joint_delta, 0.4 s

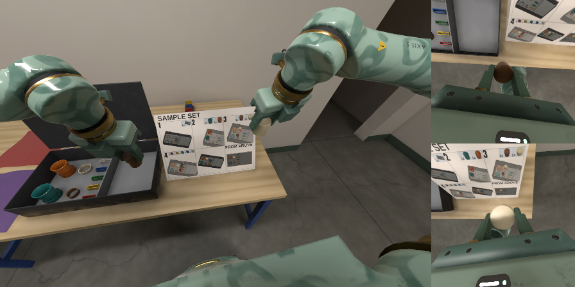R joints 109 57 -86 132 -127 108 33, 407 -209 351, 33 4 -94, 13 -99 0, 46. L joints 112 45 -99 125 -118 98 37, 405 158 302, 17 -4 -98, -21 -98 0, 37. Torso joints 377. Base. Head -12 48. Camera 129 -17 612, 65 -14 -74, -21 -98 0

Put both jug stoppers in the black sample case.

R500499500499500500500494 L500500500499500500499494 B534507582
